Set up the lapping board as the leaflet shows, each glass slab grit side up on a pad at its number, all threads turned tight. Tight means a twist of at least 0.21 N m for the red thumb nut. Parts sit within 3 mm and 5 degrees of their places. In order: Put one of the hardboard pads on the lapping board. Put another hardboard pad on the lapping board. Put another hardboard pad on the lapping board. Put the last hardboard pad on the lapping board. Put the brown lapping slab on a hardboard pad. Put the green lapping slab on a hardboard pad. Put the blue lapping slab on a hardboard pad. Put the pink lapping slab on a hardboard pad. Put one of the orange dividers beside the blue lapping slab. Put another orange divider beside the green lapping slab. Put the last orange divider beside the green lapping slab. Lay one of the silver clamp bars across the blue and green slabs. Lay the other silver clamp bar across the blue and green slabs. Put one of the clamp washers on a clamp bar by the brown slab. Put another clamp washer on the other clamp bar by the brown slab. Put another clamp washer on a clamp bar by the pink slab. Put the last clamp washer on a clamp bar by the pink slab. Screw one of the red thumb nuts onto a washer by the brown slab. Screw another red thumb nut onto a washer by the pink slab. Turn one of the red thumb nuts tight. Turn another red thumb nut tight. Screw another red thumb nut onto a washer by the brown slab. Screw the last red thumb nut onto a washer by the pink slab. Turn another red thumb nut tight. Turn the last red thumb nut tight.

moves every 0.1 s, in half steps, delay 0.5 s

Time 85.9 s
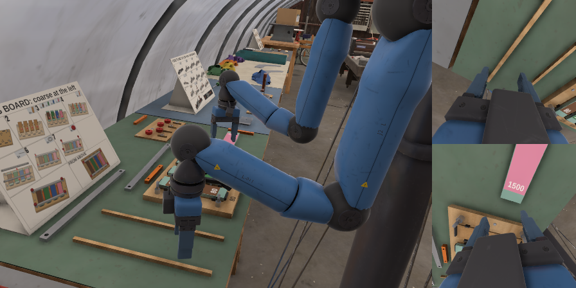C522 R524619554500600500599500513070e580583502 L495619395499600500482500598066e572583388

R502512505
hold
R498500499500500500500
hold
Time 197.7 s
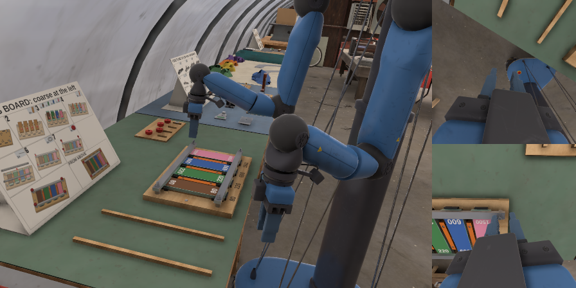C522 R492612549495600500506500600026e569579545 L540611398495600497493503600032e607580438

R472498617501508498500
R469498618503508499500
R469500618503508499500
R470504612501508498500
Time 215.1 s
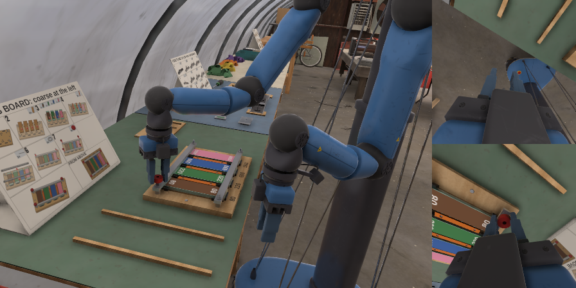C522 R473618459500600500411500454029e536559508 L539611398495600497493503600032e607580438

hold
R500502500500544500500
R500502500500586500500
R499502502500600500500
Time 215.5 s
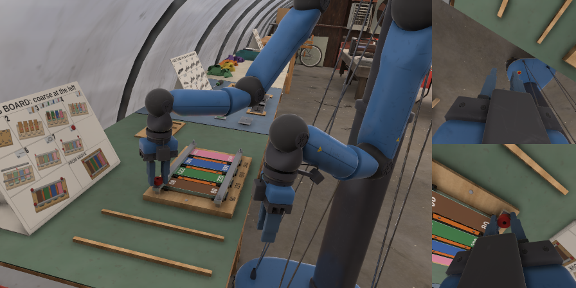C522 R473619459500600500411500454029e536559508 L540611398495600497493503600032e607580438

R502502501500602500500
R502502501500604500500
R502500501500602500500
R502500501500602500500
R502500501500602500500
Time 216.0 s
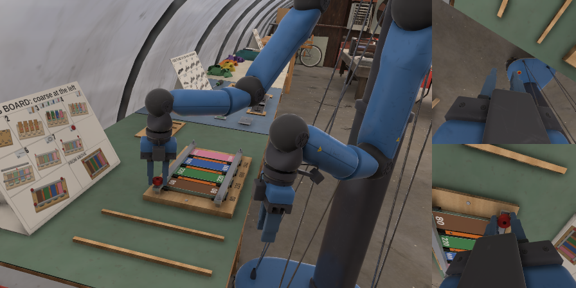C522 R472619459500600500400500503029e535559508 L539611398495600497493503600032e607580438

R502500501500602500500
R504500500500602500500
R504500500500602500500
R503500499500602500500
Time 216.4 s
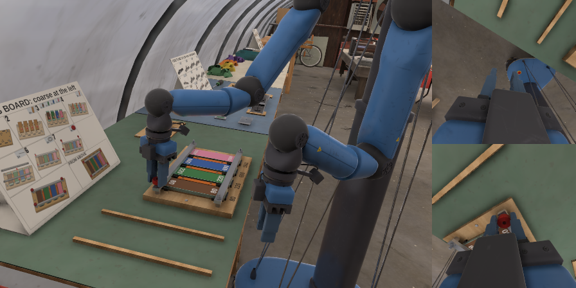C522 R472619459500600500431500573029e535559508 L539611398495600497493503600032e607580438

R503500499500602500500
R504500497500602500500
R504500497500602500500
R504500497500602500500
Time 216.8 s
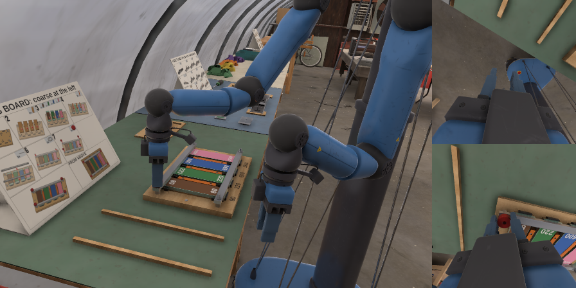C522 R472619459500600500502500600029e535559508 L539611398495600497493503600032e607580438

R504500497500604500500
R502500497500602500500
R502500497500602500500
R502500497500602500500
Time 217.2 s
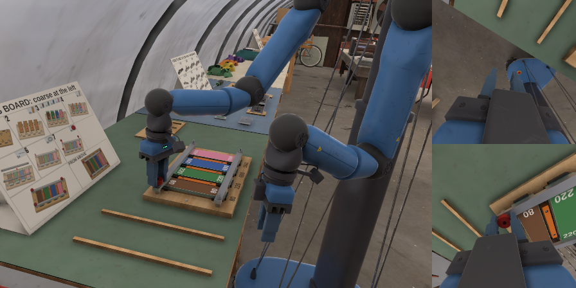C522 R472619459500600500572500570029e535559508 L539611398495600497493503600032e607580438

R500500496500602500500
R500500496500596500510
R500500496499558502509
R500500496499520502500
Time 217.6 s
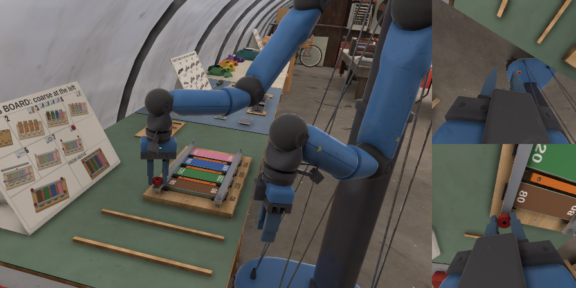C522 R472619459500600500600500499029e535559508 L539611398495600497493503600032e607580438

hold
hold
hold
hold
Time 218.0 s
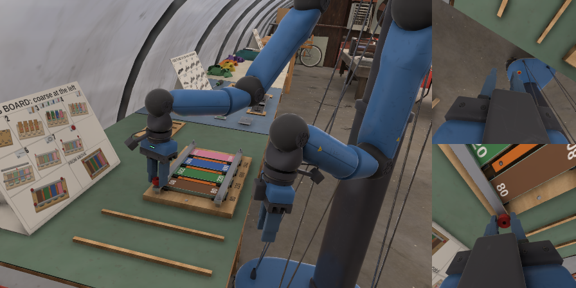C522 R473619459500600500580500439029e536559508 L540611398495600497493503600032e607580438

hold
hold
hold
R500486500
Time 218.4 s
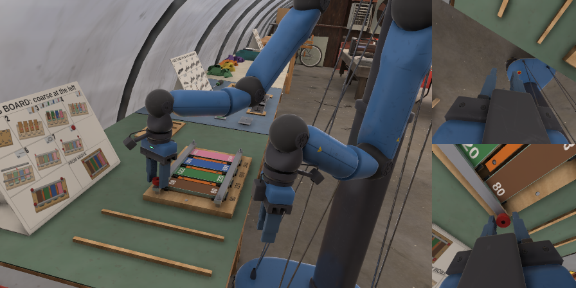C522 R473619459500600500579500438038e536559508 L539611398495600497493503600032e607580438

R500472504500498500508
R497462526500490500500
R494462552501480498500
R492476585501468498500
R488492612500456500500
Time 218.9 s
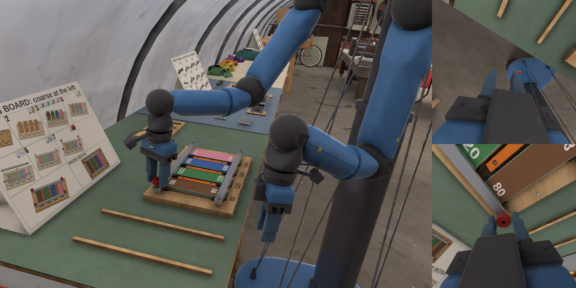C522 R473619459500600500579500438038e536559508 L539611398495600497493503600032e607580438

R487502623500452500500
R487502623501452498500
R486500625501450498500
R487500623500450500500
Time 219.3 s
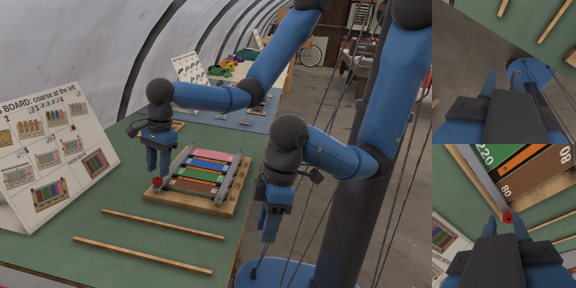C522 R472611467500600500585500447046e537563514 L539611398495600497493503600032e607580438

R487500623502450501500
R486500625502450501500
R487500626500452500500
R487500623501452498500
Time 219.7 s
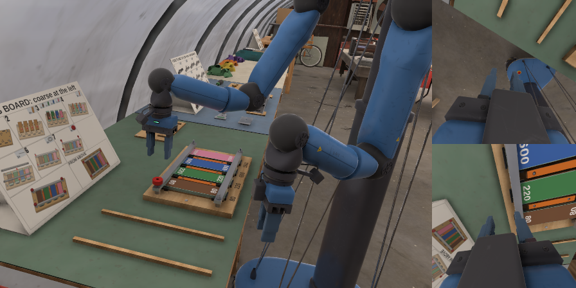C522 R469611493500600500598500481046e540568527 L539611398495600497493503600032e607580438

R487500623503450499500
R487500623502450501500
R487500623502450501500
R484500624502450501500
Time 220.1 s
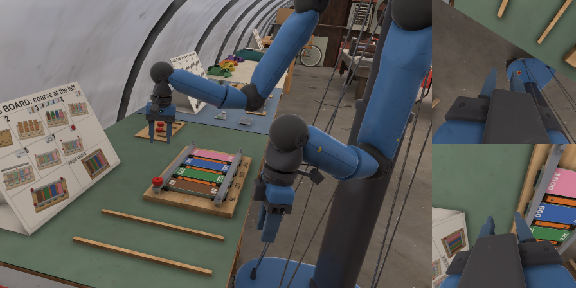C522 R466611521500600499598500519046e542571537 L539611398495600497493503600032e607580438

R484498624502450501500
R487500623500452500500
R487500623500452500500
R487500623502450501500
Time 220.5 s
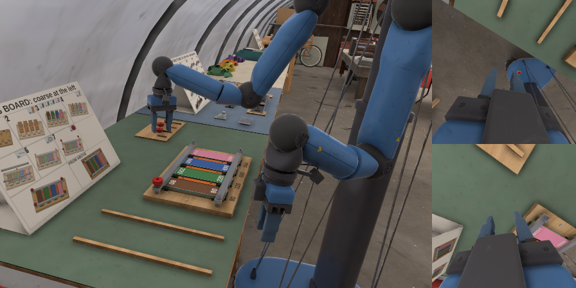C522 R463611548500600499585500553046e540570546 L539611398495600497493503600032e607580438

R485500622502450501500
R487506614503454499500
R490528584502466501500
R493546549502480501500
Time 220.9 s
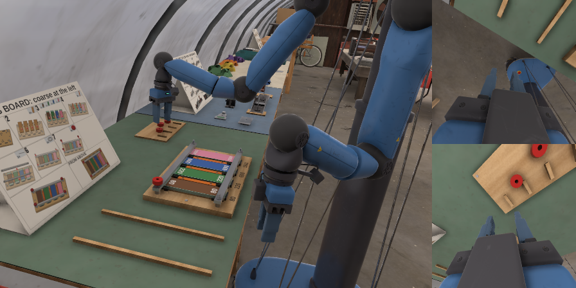C522 R459611575500600499559501581046e535566557 L539611398495600497493503600032e607580438

R498544520
R500532504502498501500
R499516497
R499504497
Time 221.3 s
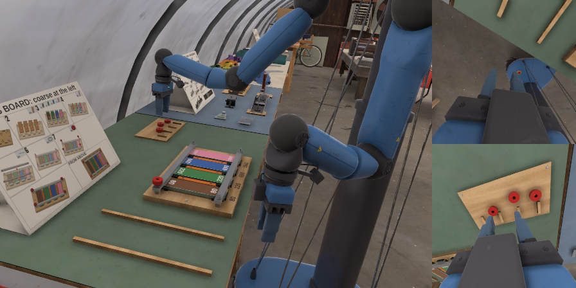C522 R457613601500600500528500596046e528559568 L539611398495600497493503600032e607580438

hold
R500500500
hold
hold
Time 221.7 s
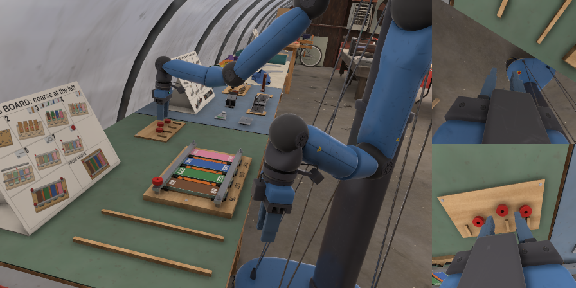C522 R456621605500600500522500598046e528558570 L539611398495600497493503600032e607580438

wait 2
R493504501
R488512500
R488522500
R496532500
R498528499
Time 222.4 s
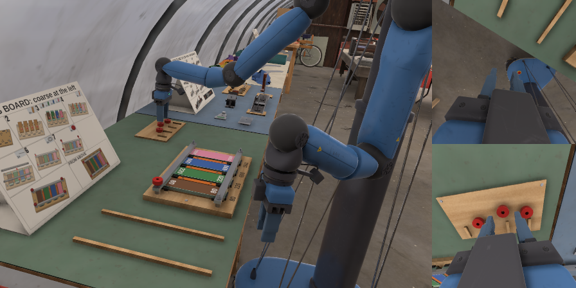C522 R456622605500600500522500598046e528558570 L539611398495600497493503600032e607580438

R500516500
R500506500
hold
hold
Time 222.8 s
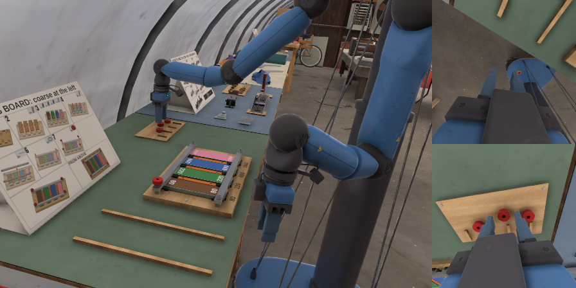C522 R454625605500600500522500598046e525556570 L539611398495600497493503600032e607580438

R500500500500500500492
hold
hold
R500498500500500500492
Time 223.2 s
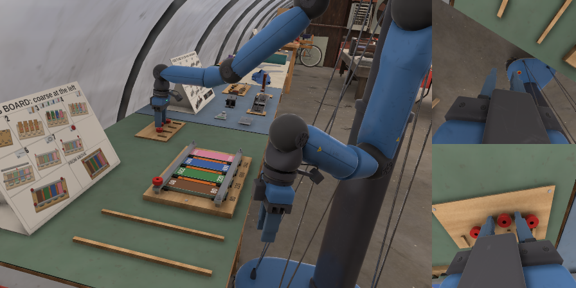C522 R454629605500600500522500598046e525555571 L539611398495600497493503600032e607580438

hold
R500500500500500500492
hold
hold
hold
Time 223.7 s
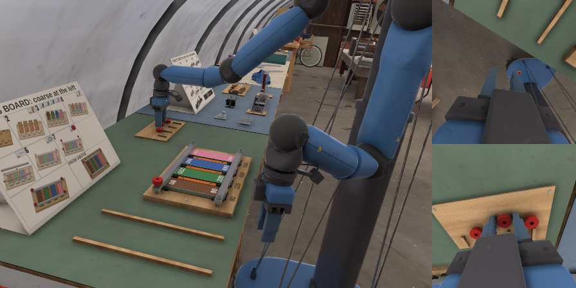C522 R454629605500600500522500598031e525555571 L539611398495600497493503600032e607580438

R500500500500500500492
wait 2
R502486501 L491500509500502500512
R503468499500498500500 L479500521500506500500
R505442491500494500500 L461500538501512498500
R512422479500486500500 L441500552501516498500
R529426452500466500500 L425500566501522498500
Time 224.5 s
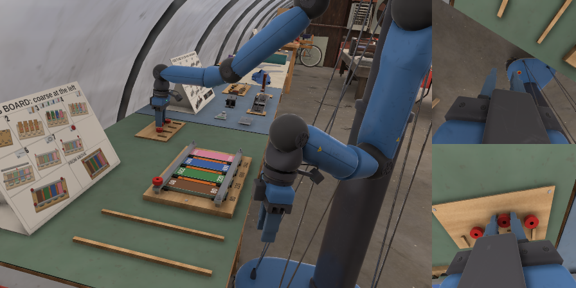C522 R454629605500600500522500598029e525555571 L539611398495600497493503600032e607580438

R546444425500446500500 L416500577501524498500
R558470413500436500500 L411500581501526498500
R559490409500434500500 L409500582501526498500
R559498407502434501500 L409500582503526499500
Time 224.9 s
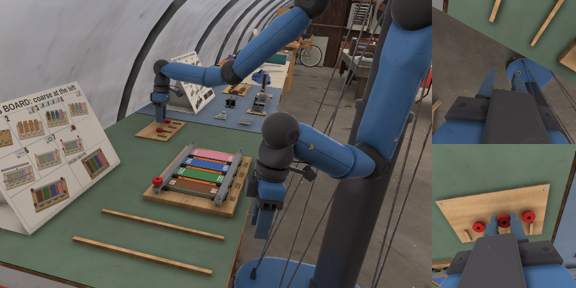C522 R455619604500600500519500598029e528559568 L533611404495600497500503600044e603579437

R558500409501434503500 L410500583503526499500
R558502409501434503500 L410500583501526498500
R558502409502434501500 L410500583501526498500
R558502409503432502500 L410500580502526501500
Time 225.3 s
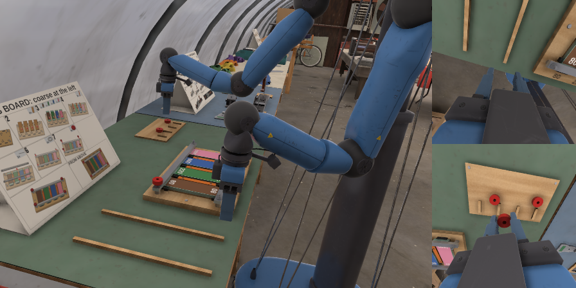C522 R465609588498600501479499598029e541569558 L514612421497600498518502598044e589577436

R558502409502432501500 L411500578502526501500
R553500413501438503500 L421500573501522498500
R547502423501446503500 L435500560501518498500
R536512444500460500500 L459508537502512501500
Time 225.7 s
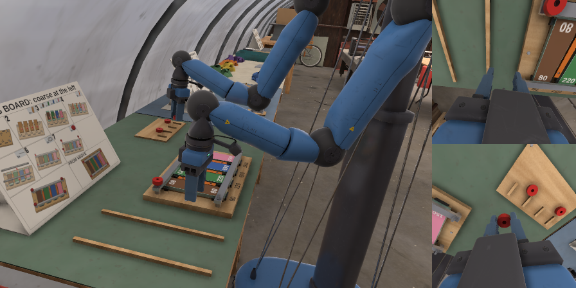C522 R477609568495600501435496576029e556576549 L495612439499600499537501593044e571570441

R521520466499476497500 L481516517
R510522485500488496500 L494514503502502501500
R505520496499496493500
R503516499499500493500
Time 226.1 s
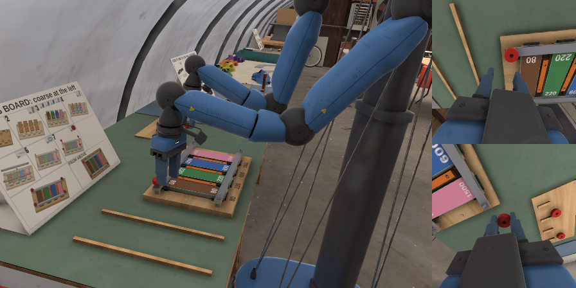C522 R489609549493600501407493537028e569579544 L477612456501600500553500585044e554559447

R502512501500500491500
R502508501
hold
hold
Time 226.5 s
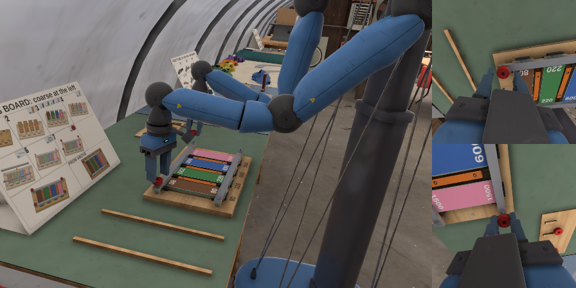C522 R494613542495600500402495521028e572579544 L473615459500600500557499582044e551557448

hold
hold
R500500500 L500500500
R500504500 L500504500
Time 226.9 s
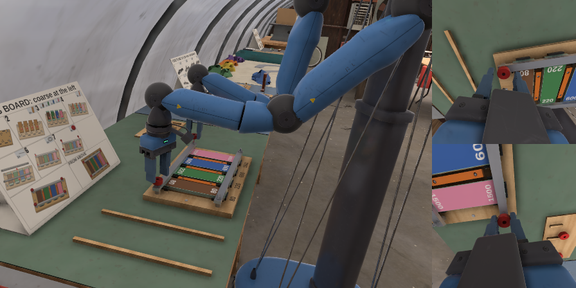C522 R494615542500600500402500521028e570579543 L472615459500600501557499582044e552557448

R503508499 L500508500
R503508499 L500510500
R500508500 L500508500
R500508500 L500508500
R500508500 L500508500
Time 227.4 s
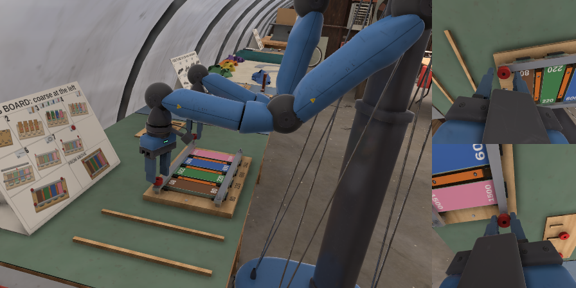C522 R494616542500600500402500521028e571579543 L472615459500600501557499582044e552557448

R500506500 L500508500
R502504501 L502504501499500502500
hold
L500500500
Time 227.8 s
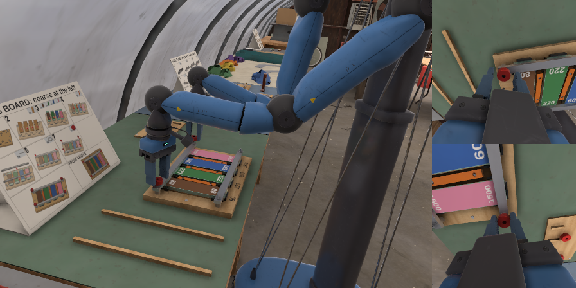C522 R494618542500600500402500521028e571579543 L472618459500600501557499583044e551557448

hold
hold
R502502501500542500500 L500498500500458500500
R502502501500586500500 L502498501500416500500
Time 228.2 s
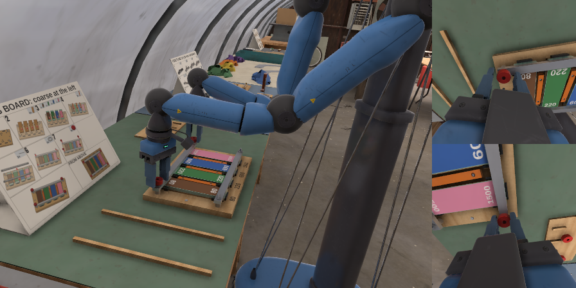C522 R494618542500600500402500522027e571579543 L473619459500600500557500583044e552558448

R502502501500600500500 L502498501500404500500
R502502501500602500500 L500500500500402500500
R502500501500602500500 L500500500500402500500
R502500501500604500500 L500498500500402500500
R502500501500604500500 L502498501500402500500
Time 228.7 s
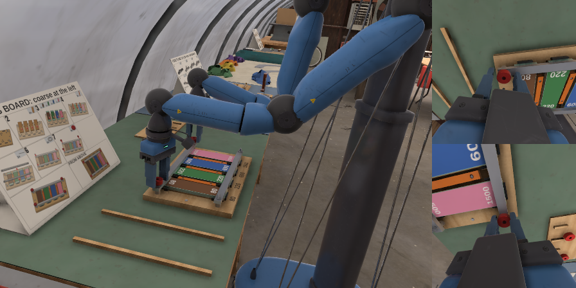C522 R494619542500600500409500542027e571579544 L472619459500600500537500593044e552557448

R503500499500602500500 L502500501500402500500
R503500499500600500500 L500500500500402500500
R503500499500600500500 L500498500502402501500
R503500499500602500500 L501498498502402501500
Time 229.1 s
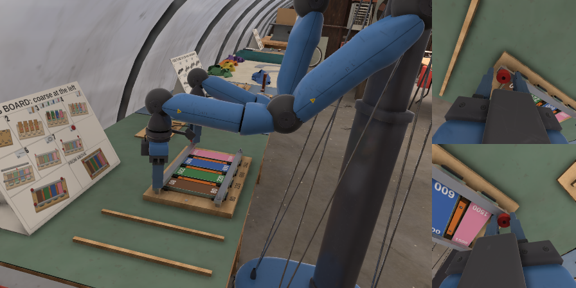C522 R494619542500600500464500593027e571579544 L472619459500600500465500594044e552557448

R503500499500602500500 L503500499500402500500
R503500499500602500500 L500500500500402500500
R501500498500602500500 L500498500500402500500
R501500498500602500500 L501498498500402500500
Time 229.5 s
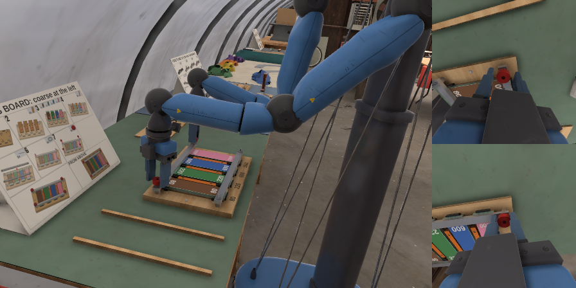C522 R494619542500600500539500592027e572579544 L472619459500600500411500545044e552557448

R501500498500602500500 L501500498500402500500
R501500498498600499500 L500500500500402500500
R501500498498600499500 L500500500500408500500
R501500498500602500500 L502500501500444500500
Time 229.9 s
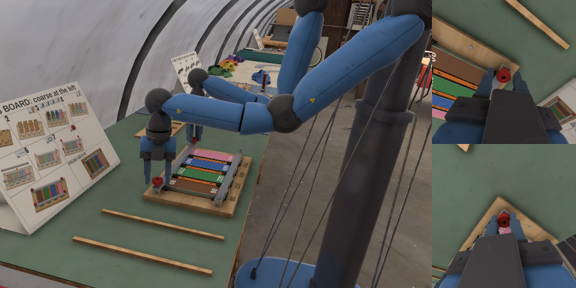C522 R494619543500600500592500538027e572579544 L472619459500600500404500472044e551557448

R501500498500602500500 L502500501500480500500
R501500498500602500500
R501500498500594500500
R499500497500558500500
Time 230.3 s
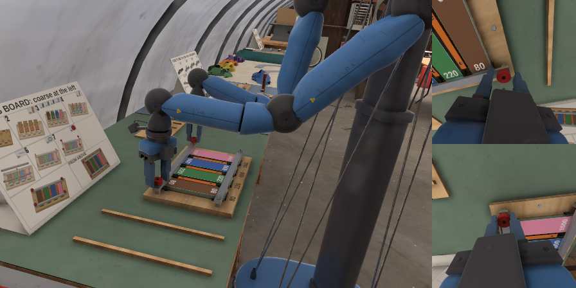C522 R494619543500600500593500463027e572579544 L472619459500600500448500414044e551557448

hold
hold
R500500500500500500511 L499500497500500500473
hold
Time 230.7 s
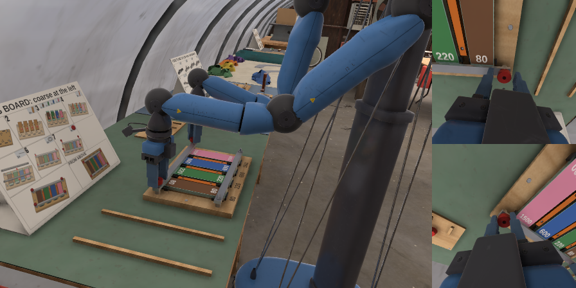C522 R494619542500600500541500409027e572579543 L473619459500600500464500407044e552557448

hold
hold
hold
L500500500
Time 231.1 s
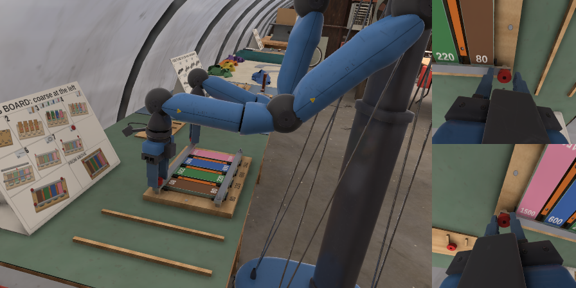C522 R494619542500600500525500403027e572579543 L473619459500600500463500407044e551557448

hold
hold
R498500499500454500500 L500500500500546500492
R498500499500408500500 L500500500500592500500
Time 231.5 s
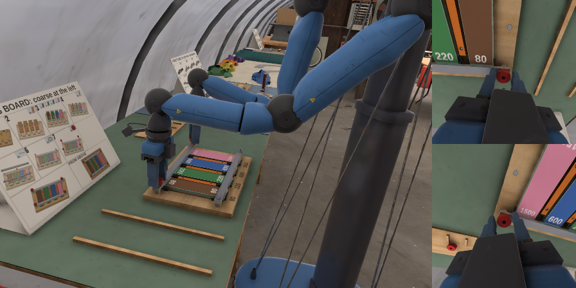C522 R494619542500600500525500403038e572579543 L472619459500600500463500407028e551557448

R500498500500392500500 L500500500500608500500
R500498500500392500500 L500500500500610500500
R500500500500390500500 L500500500500610500500
R500500500500390500500 L500500500500610500500
R502500501500390500500 L500500500500610500500
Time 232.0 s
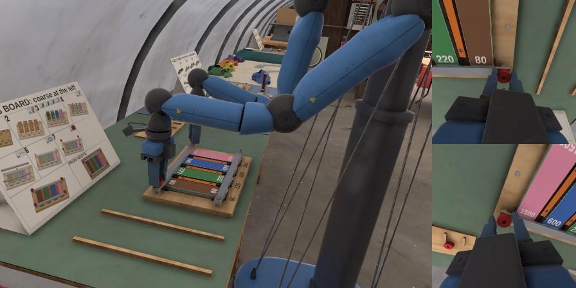C522 R494619542500600500548500412038e571579543 L472619459500600500442500418028e551557448

R500500500500392500500 L500500500500608500500
R500500500500392500500 L500500500500608500500
R500500500501390498500 L500500500500610500500
R500500500501392498500 L500500500500610500500
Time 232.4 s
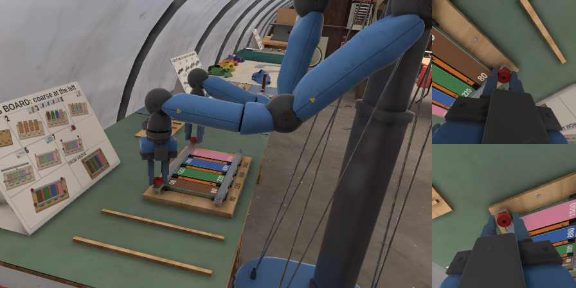C522 R494619542500600500597500476038e572579543 L472619459500600500401500487028e551557448

R500498500500392500500 L500500500500610500500
R500498500500390500500 L500498500500608500500
R500500500500390500500 L500498500500608500500
R500500500500392500500 L500498500500610500500
